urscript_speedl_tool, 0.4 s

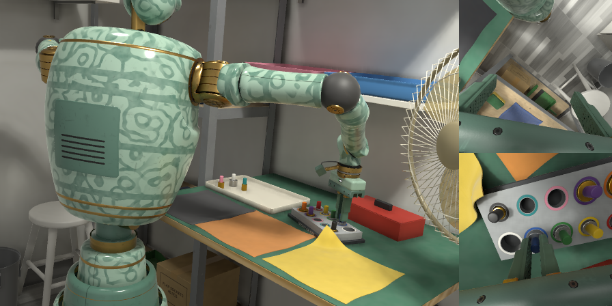R 361 461 1326, -1 100 1, -36 -2 93, 13. L -323 286 1632, 0 100 0, -95 0 33, 110. Base. Camera 519, 2 22 97, 100 -8 0

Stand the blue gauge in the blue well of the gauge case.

speedl(in_tool([-0.001, 0.001, 0.008, 0.00, 0.00, 0.00]), a=5) # right
rq_move(255) # right
speedl(in_tool([0.000, 0.000, 0.000, 0.00, 0.00, 0.00]), a=5) # left
rq_move(0) # left
set_base([0.000, 0.000, 0.000])
